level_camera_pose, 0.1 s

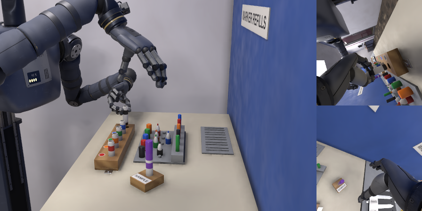R -45 194 820, 0 100 0, 92 0 -39, 96, tips 15 -12 123, 21 106 124, 4 106 125, -13 107 122, -28 104 102. L -133 411 1230, 48 38 -79, 86 0 51, 17, tips 15 -31 125, 24 -63 126, 7 -62 125, -10 -41 60, -21 -41 54. Base. Camera 517, 0 31 95, 100 1 0
R489548455500600500592500461096t500500500i500500500m500500500r500500500l500500500 L467603558548538421586500551017t500500500i500500500m500500500r500500500l500500500 B500500500

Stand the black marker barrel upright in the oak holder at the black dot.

L467604558548538421586500551002t500493498i499503499m499503499l501500499
